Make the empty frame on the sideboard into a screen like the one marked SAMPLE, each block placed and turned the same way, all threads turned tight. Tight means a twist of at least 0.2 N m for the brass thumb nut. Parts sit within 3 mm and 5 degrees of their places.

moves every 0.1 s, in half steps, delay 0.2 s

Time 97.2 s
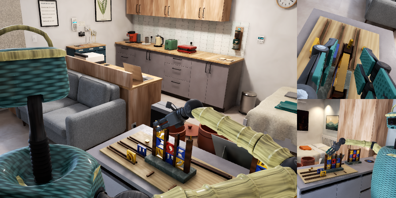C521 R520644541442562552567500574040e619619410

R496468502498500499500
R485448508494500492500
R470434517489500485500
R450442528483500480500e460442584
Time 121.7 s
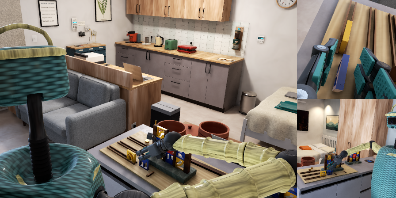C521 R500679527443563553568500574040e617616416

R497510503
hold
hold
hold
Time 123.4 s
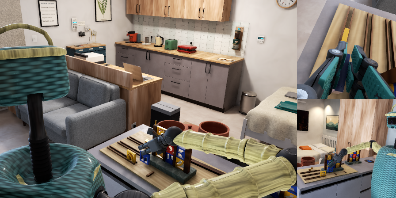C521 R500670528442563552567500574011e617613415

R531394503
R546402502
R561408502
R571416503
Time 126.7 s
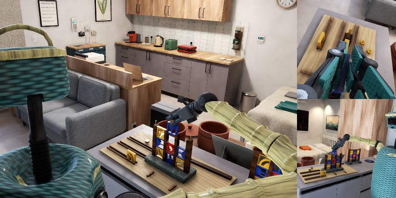C521 R533632530442563552567500574011e622614395

R498532499
R498544499
R498548499
R498536499
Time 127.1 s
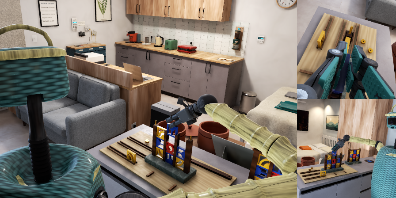C521 R533636530442563552567500574011e622615395

R498520499500500500529
R498508499
hold
hold
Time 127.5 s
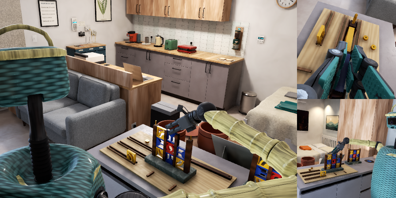C521 R533644530442563552567500574012e623617394

R497498500
R497484500
R497466500
R490444497
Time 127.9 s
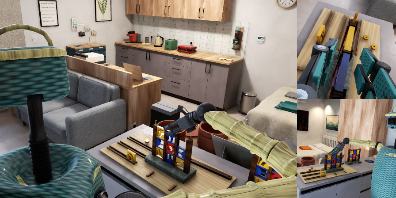C521 R533644530442563552567500574040e623617394

R478436492
R456456484
R437492475
R425528473e497498516
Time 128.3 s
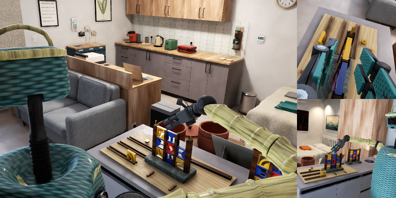C521 R531633529442563552567501574040e622614395

R420550477e496500523
R417562487500500500500e493496536
R418564498e486486551
R420564514e480478564
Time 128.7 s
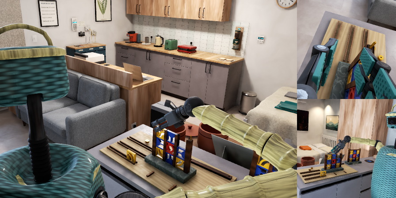C521 R516637524443563552567500574040e621612398

R423564526501500498500e474476577
R428564539e467480588
R431562547e464486592
R437560556e458488596
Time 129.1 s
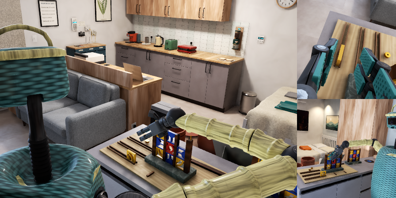C521 R498651527443564552567500574040e617608412

R444558557500502500500e458496590
R460558544
R477556527
R491542513
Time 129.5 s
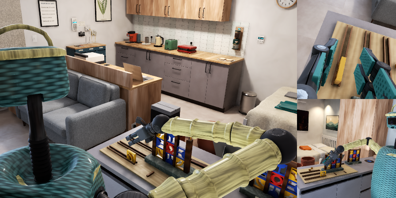C521 R485665538443564552567500574040e609605432

R499528504
R500514500
R500504500
hold
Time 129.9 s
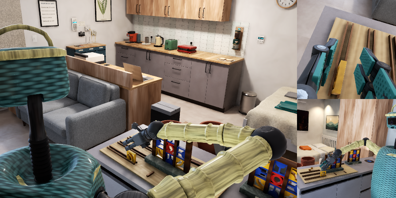C521 R481674542443564552568500574040e606608439

hold
hold
hold
R500498500
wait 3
R500514500
R501528498
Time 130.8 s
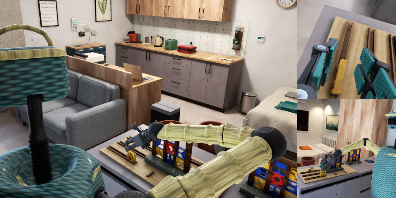C521 R482675542443564552568500574040e606608439

R500530500
R500524500
R498514499
hold
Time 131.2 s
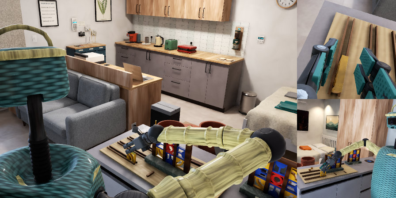C521 R482679542443564552568500574040e606610440

hold
R500500500500500500460
hold
hold
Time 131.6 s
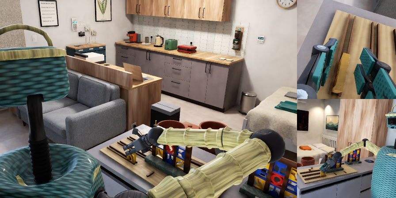C521 R482681541443564552568500574040e606611440

hold
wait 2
R498496499
R498482499
R498464499
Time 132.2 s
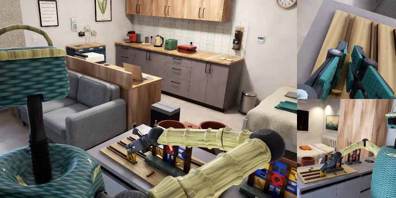C521 R482681542443564552568500574011e606611440

R504436493e507476480
R514416483e514472462
R534418460e530482434
R549432442
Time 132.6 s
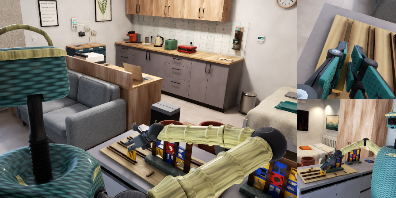C521 R482674541443564552568500573011e606608438

R560438438
R565438439
R569438446
R571438453
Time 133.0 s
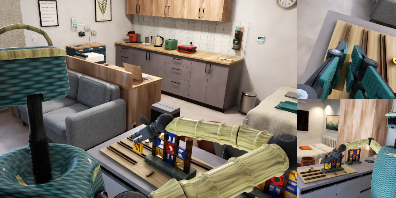C521 R492658530443563553568500573011e614606420

R576438463497498500500
R580438471
R583440479500498500500
R585438486
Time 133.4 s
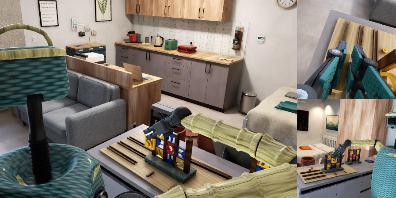C521 R508644520443564552568500574011e621611399

R586438494
R585442502
R580448508
R572458511
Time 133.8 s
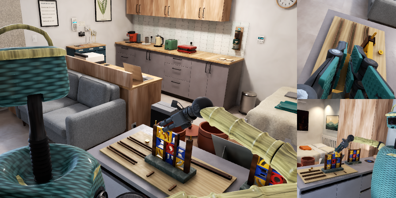C521 R527631516443563552567500574011e623617386

R552484510
R533510507
R517522504
R506522502
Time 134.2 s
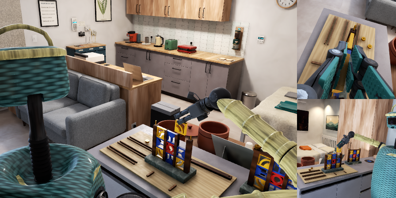C521 R542623517443563552567500574011e624618382

R500514500
hold
hold
hold
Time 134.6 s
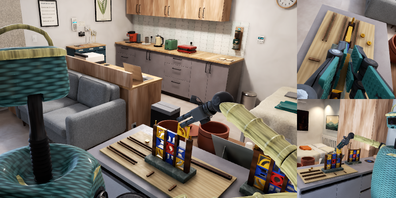C521 R545627518443563552567500574011e624620381

hold
hold
R496500499
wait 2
R499498502
hold
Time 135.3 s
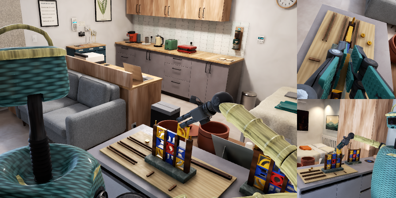C521 R544627518443564552567500574011e624620381

hold
R502502501
R505504504
R503506505
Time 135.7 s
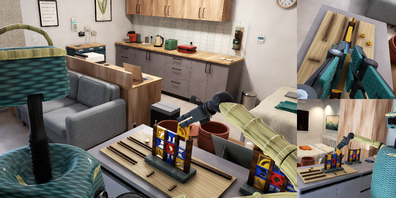C521 R545627518443564552567500574011e624620381

R500508503
R497510500
R498510499
R498510499
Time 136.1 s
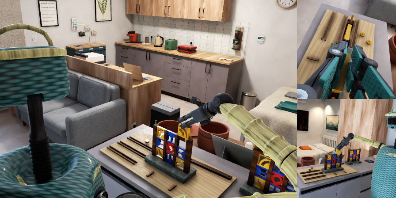C521 R545629519443564552567500574011e624620381

R498510499
R497506500
hold
hold
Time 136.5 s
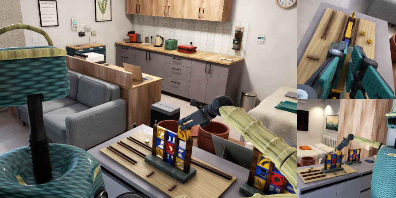C521 R546632519443564552567500574011e624621380

R498502499
R498516499
R498532499
R497544500
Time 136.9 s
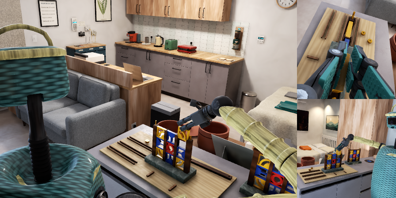C521 R545632519443564552567500574011e624621380

R497548500
R500536500
R498520499500500500529
R498508499
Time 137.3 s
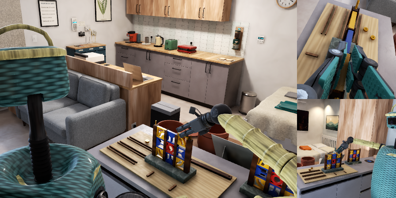C521 R545642519443564552567500574011e624623379

hold
hold
R497498500500500500514
R497482500
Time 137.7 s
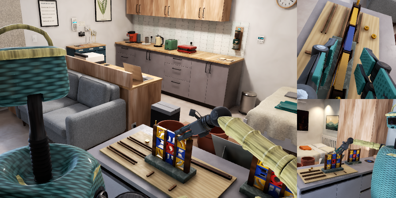C521 R545643519443563552567500574040e625624379

R500462503498500499500
R505446512495498493500
R511444527489498488500
R521476552485498484500e489456572
